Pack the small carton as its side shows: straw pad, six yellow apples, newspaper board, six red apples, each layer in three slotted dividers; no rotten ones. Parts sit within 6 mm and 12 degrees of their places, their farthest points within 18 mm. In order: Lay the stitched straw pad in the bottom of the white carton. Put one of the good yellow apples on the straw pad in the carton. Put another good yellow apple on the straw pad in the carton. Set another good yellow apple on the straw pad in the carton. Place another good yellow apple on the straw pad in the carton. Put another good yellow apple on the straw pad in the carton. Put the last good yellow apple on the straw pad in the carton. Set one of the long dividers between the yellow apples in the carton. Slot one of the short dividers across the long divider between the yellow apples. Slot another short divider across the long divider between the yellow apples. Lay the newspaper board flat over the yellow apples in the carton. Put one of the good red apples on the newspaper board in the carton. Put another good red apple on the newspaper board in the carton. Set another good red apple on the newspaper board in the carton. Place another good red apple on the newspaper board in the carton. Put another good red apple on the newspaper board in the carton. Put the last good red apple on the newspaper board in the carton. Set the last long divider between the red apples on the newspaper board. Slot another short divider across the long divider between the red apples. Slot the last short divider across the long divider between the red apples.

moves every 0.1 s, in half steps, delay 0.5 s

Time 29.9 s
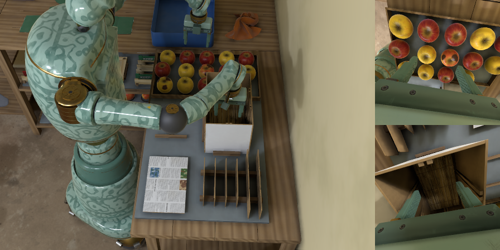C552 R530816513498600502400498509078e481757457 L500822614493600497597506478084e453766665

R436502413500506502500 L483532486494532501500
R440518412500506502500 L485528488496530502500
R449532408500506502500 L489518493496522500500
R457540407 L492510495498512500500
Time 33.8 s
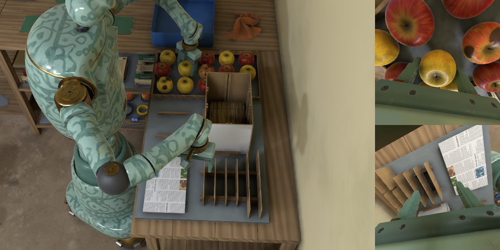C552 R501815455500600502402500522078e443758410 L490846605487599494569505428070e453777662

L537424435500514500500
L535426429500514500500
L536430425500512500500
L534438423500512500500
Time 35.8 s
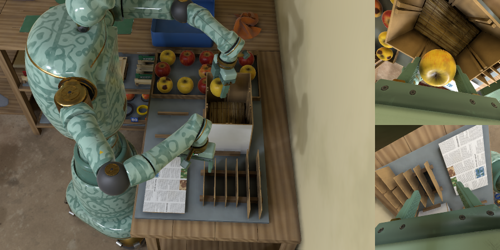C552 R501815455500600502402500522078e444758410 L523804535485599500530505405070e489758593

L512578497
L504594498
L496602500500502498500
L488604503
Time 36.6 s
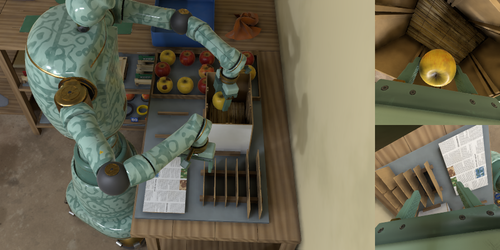C552 R501815455500600502402500522078e443758410 L525828534485599501530506405070e488773589

L496524502
L498512500
hold
hold
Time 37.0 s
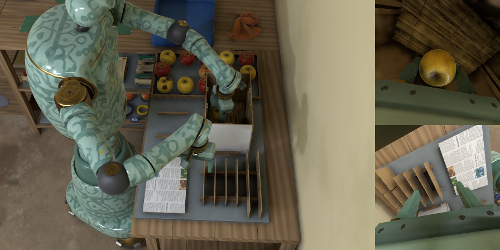C552 R501815455500600502402500522078e443758410 L521847535484599501529506404070e485784589

hold
L500498500500500500500
hold
hold
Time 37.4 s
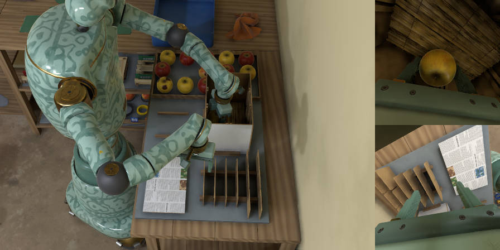C552 R501815455500600502402500522078e443758410 L521850535485599502529506404070e484786589

hold
L500500500500500500510
L500500500500500500506
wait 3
L498490500
L500480500
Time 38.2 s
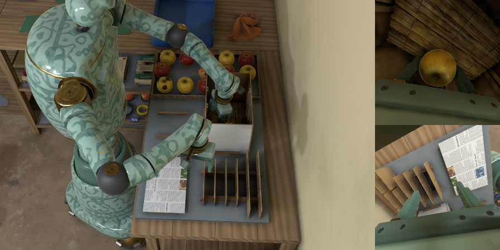C552 R501815455500600502402500522078e443758410 L521850535484599502529506405077e484785588

L504464500
L506450501500500500508
L508432503502498496500
L507418509507494495500
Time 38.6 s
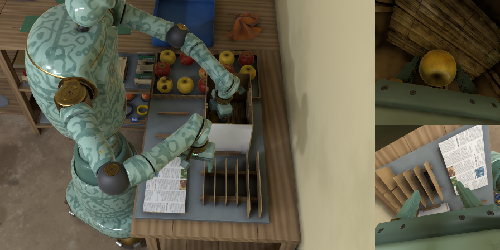C552 R501815455500600502402500522078e443758410 L521850535484599502529506405076e484785588

L510406523511490493500
L510400537513488491500
L511404553513488489500
L511414567511488491500
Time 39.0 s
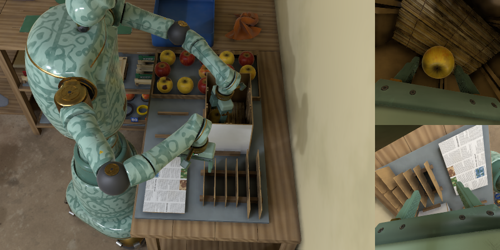C552 R501815455500600502402500522078e443758410 L522841535485599502529506405084e486780590

L512424582511488491500
L511434592513488489500
L510452598511488489500
L512468604511488489500
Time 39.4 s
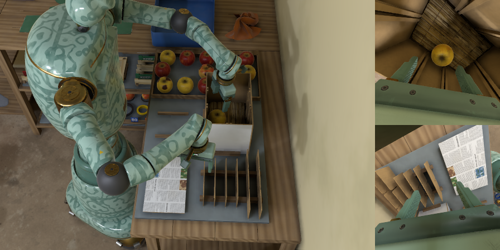C552 R501815455500600502402500522078e443758410 L525820541492599509537511408084e489766597

L512498606511488489500
L512528604511488489500
L513550596511488489500
L511562590511488489500
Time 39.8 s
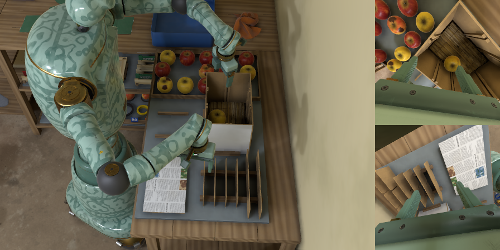C552 R501815455500600502402500522078e443758410 L527804559499599517546515413084e489755612

L511568588509488487500
L510570585509488487500
L510572583509488487500
L510572583509488487500
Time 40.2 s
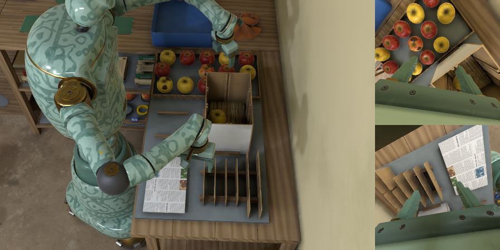C552 R501815455500600502402500522078e443758410 L530806581506597525556517419084e484757628

L508568579507490487500
L507564573507492487500
L507548555507492489500
L505530535505494492500
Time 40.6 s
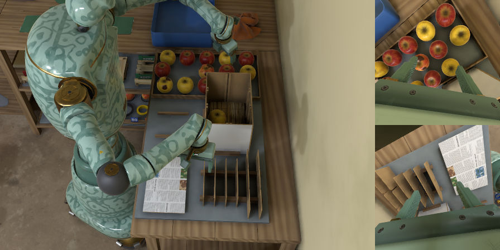C552 R501815455500600502402500522078e443758410 L532822601512594533565517426084e478768639

L502514518
L499504506500500498500
hold
hold
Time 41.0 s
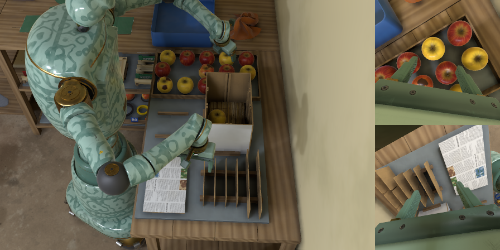C552 R501815455500600502402500522078e443758410 L534836617518590539571515432084e473775645

hold
hold
hold
L498498500
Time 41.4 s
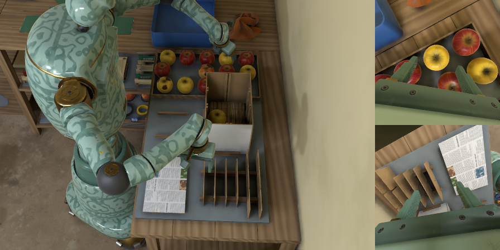C552 R501815455500600502402500522078e443758410 L535839621520589541573514433084e472776646

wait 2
L498510504
L497522508
L501536512
L504544517
L506544519
L506540517
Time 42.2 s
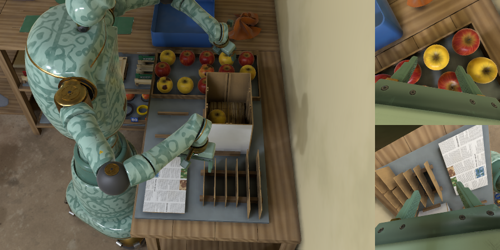C552 R501815455500600502402500522078e443758410 L534840621520589541573514433084e471777646

L507530515
L503522510
L502510504
hold
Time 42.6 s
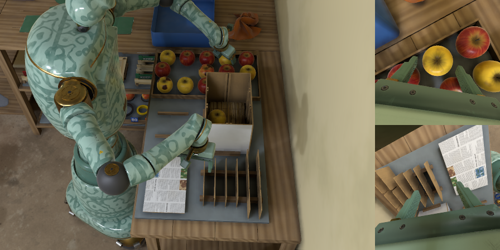C552 R501815455500600502402500522078e443758410 L535849624520589541573514433084e470781645

hold
L500500500500500500483
hold
hold
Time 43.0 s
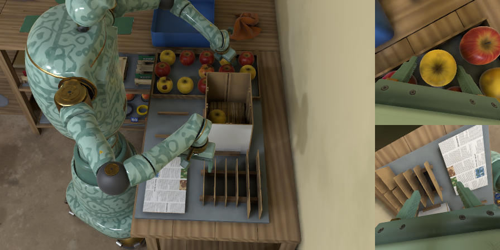C552 R501815455500600502402500522078e443758410 L536854627520589541573514433084e470783645

hold
L498496500
L498486500
L500472498500502500500
L501448490498510502500
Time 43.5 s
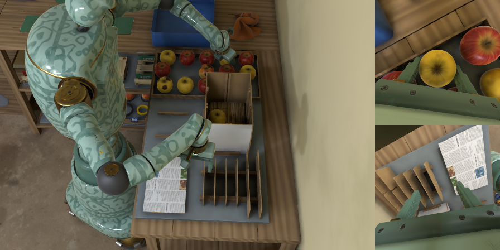C552 R501815455500600502402500522078e443758410 L536854627520589541573514433070e470783644

L502428480496520504500
L502420460496526504500
L502418442498528504500
L503424428498530504500
L504430418496532504500
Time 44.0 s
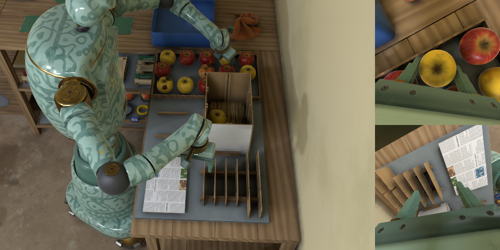C552 R501815455500600502402500522078e443758410 L536850626520589540572515432070e470781646

L505434414496532504500
L502438416498530502500
L503440412498530502500
L505440410498530500500
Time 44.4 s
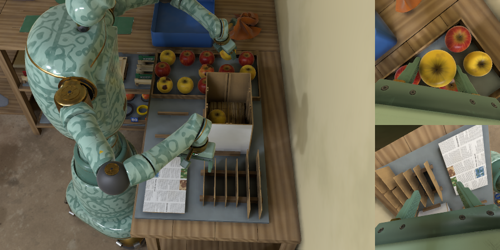C552 R501815455500600502402500522078e443758410 L537833616525591533556514419070e472774646

L505442410498530500500
L503446410498530500500
L503450408498530498500
L504454404500532496500
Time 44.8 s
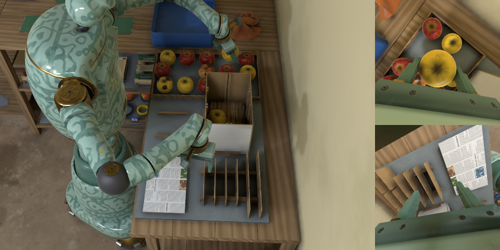C552 R501815455500600501402500522078e444758410 L538819597530592524535513407070e478769639

L504462402500532496500
L504472398500530496500
L504488398501530494500
L504504400499530494500
